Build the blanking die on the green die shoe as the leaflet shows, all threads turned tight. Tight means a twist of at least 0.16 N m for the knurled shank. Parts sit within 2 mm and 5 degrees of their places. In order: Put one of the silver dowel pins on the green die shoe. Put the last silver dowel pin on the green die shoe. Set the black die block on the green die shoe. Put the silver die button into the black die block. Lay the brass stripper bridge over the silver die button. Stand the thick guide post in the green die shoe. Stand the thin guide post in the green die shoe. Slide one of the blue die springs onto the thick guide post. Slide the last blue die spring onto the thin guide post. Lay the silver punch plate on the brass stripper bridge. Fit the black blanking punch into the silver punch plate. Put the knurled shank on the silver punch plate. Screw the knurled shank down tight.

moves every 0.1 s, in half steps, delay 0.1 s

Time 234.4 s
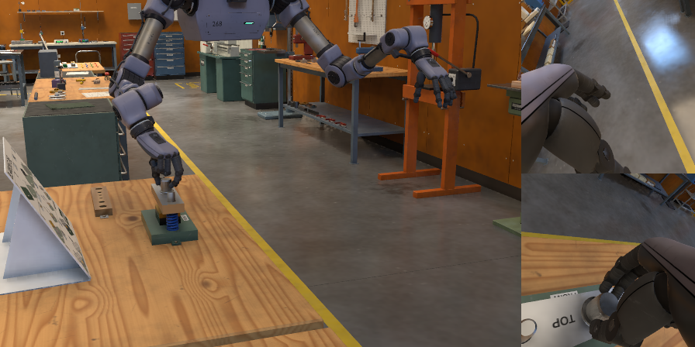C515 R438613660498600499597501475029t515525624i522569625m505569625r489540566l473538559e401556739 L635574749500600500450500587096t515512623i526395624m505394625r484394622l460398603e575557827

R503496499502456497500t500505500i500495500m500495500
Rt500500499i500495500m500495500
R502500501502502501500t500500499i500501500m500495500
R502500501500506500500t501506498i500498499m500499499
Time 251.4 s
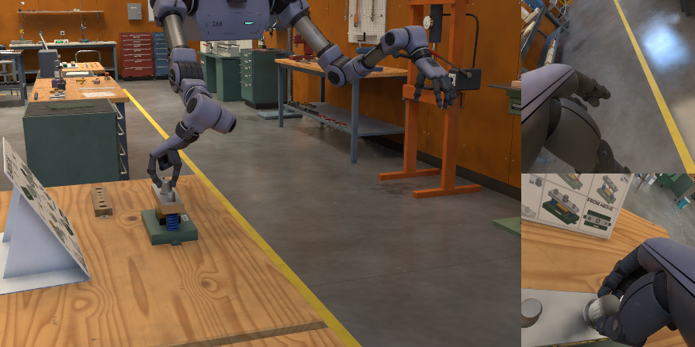C515 R438613658499600500403500523020t510529624i522562625m505565625r488542556l472540551e446551732 L635574749500600500450500587096t515512623i526395624m505394625r484394622l460398603e575557827

R502506504501488498500
R502506504501466498500t513531488i499486495m500484493
R502506504500462500500t505515496i499493498m500492497
Rt497500500i500499500m500500501
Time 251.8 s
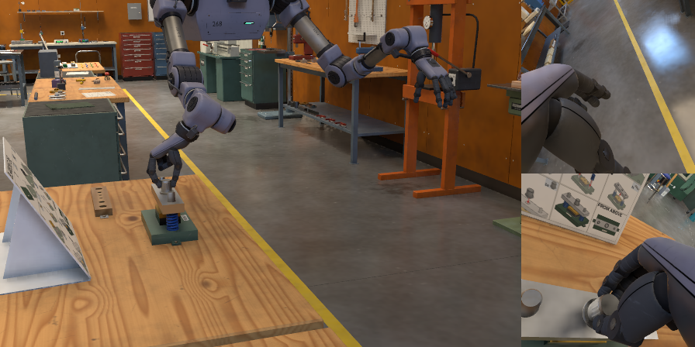C515 R438613659500600500400500505021t515528624i522563625m505564625r488542556l472540550e444556737 L635574749500600500450500587096t515512623i526395624m505394625r484394622l460398603e575557827

Ri500499500m500501501
Rt496500500i500500499m500501500
Rt498500499m500501499
Rt499499499i500501499m500501499
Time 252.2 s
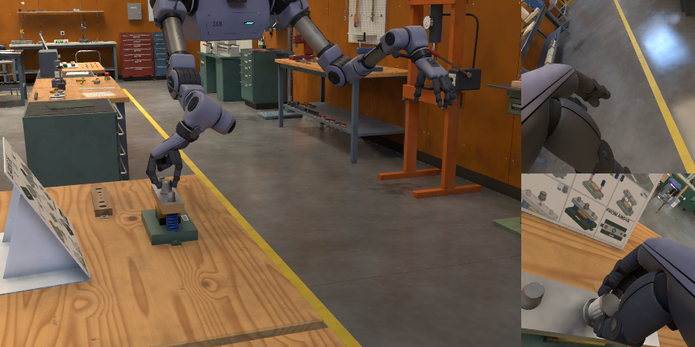C515 R438614659500600500400500503025t510526624i522565625m505567625r488542556l472540550e444557737 L635574749500600500450500587096t515512623i526395624m505394625r484394622l460398603e575557827

Rt500495499i501505500m500505499r500500501l500500501
Rt502493500i501510500m500509500r500499505l500499504
Rt504495501i501510501m500507501r500499505l501498506
Ri500504501m500502501r500499505l501498506
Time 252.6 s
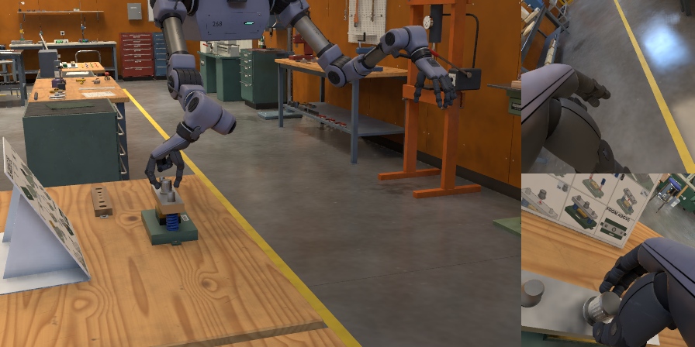C515 R438614659500600500400500503039t512520624i523574625m505575625r488541560l473539554e444557737 L635574749500600500450500587096t515512623i526395624m505394625r484394622l460398603e575557827

R498496499r500499505l500499504
R500494500t501501500i500498500r500499504l500499503
R499494502t501501500r500499503
hold
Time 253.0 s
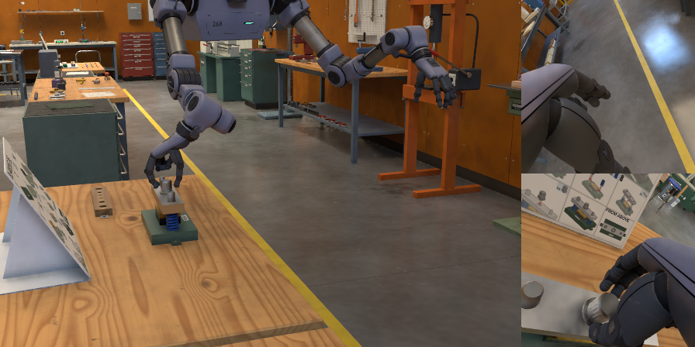C515 R438613659500600500400500503038t514520624i523573626m505574626r489540565l473537559e444557737 L635574749500600500450500587096t515512623i526395624m505394625r484394622l460398603e575557827

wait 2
Rt500498500i500502500m500501500
Rt500497500i500503500m500503500
R500498500
hold
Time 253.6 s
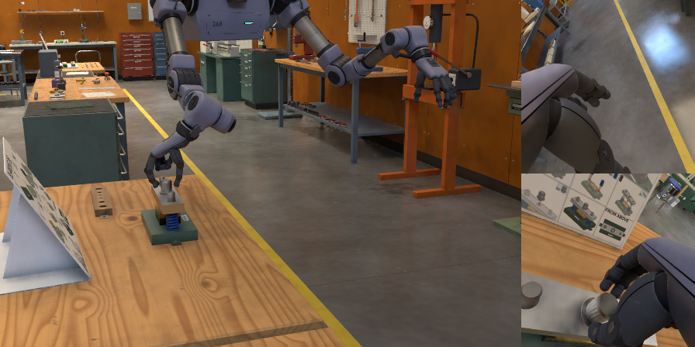C515 R438613659500600500400500503042t515519624i523576626m505576626r489540566l473537559e444557738 L635574749500600500450500587096t515512623i526395624m505394625r484394622l460398603e575557827

hold
hold
R500496500
R500484500
R501470498500498500500
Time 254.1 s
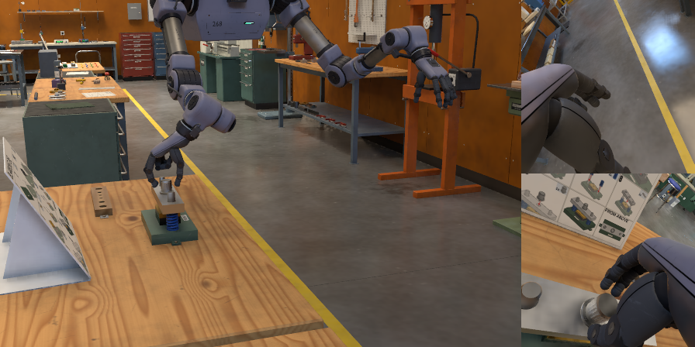C515 R438612659500600500400500503044t515518624i523576626m505577626r489540566l473537559e443557738 L635574749500600500450500587096t515512623i526395624m505394625r484394622l460398603e575557827

R501458498500492500500
R500452500500486500500
R499450502500478500500
R499452502500476500500
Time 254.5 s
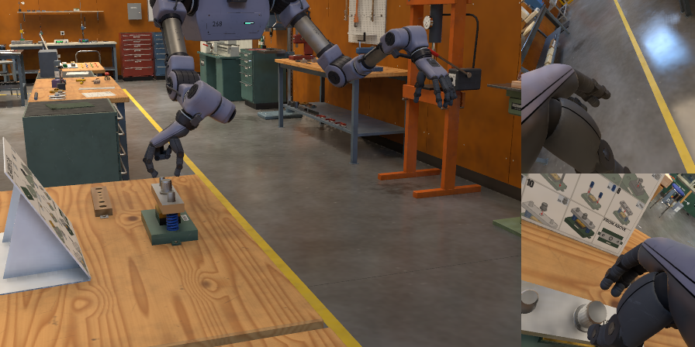C515 R438604659500600500400500496044t515518624i523576626m505577626r489540566l473537559e442559740 L635574749500600500450500587096t515512623i526395624m505394625r484394622l460398603e575557827

R500456500502478501500
R500464500502480501500
R501474498500484500500
R500482500500490500500
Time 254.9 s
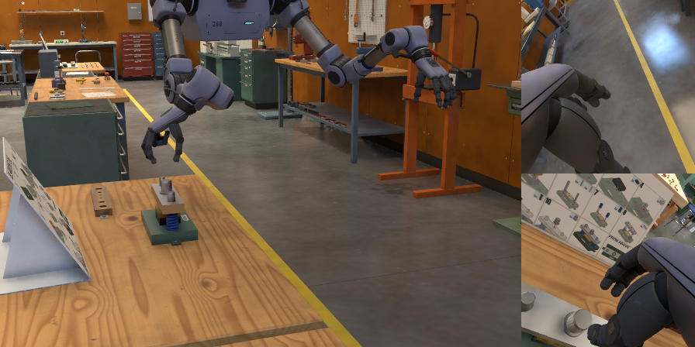C515 R438595659500600500402500480044t515518624i523576626m505577626r489540566l473537559e440561742 L635574749500600500450500587096t515512623i526395624m505394625r484394622l460398603e575557827

R500490500
R500496500500498500500
hold
hold
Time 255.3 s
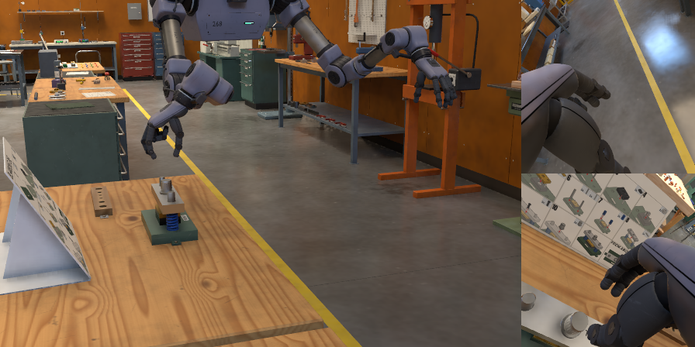C515 R438593659500600500403500477044t515518624i523576626m505577626r489540566l473537559e440561742 L635574749500600500450500587096t515512623i526395624m505394625r484394622l460398603e575557827

hold
hold
hold
hold
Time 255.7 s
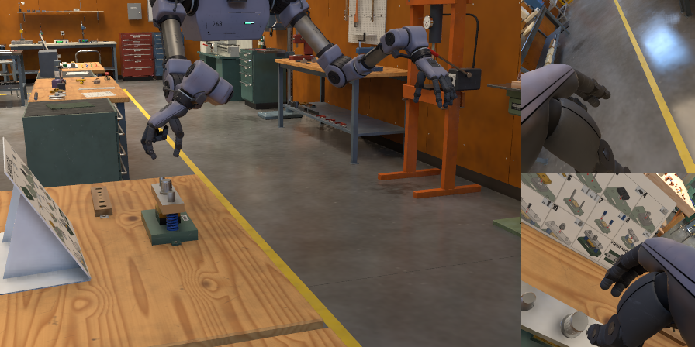C515 R438593659500600500403500477044t515518624i523576626m505577626r489540566l473537559e440561742 L635574749500600500450500587096t515512623i526395624m505394625r484394622l460398603e575557827

hold
hold
hold
hold
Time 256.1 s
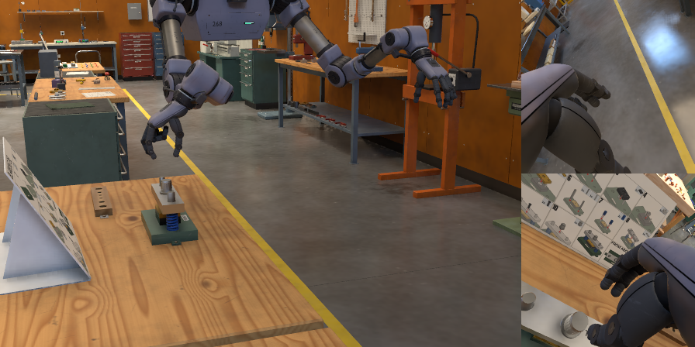C515 R438593659500600500403500477044t515518624i523576626m505577626r489540566l473537559e440561742 L635574749500600500450500587096t515512623i526395624m505394625r484394622l460398603e575557827

done
